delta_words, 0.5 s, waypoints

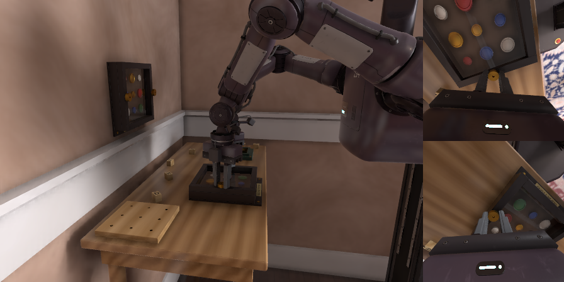R 65 322 953, 0 100 0, 52 0 -86, 24. L 30 321 764, 0 100 0, 80 0 -60, 24. Base. Camera 383, 0 25 97, 100 0 0

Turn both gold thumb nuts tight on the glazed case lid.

R right 1 away 1 tipaway 0 open 15 L up 1 tipaway 0 open 10 B500500500
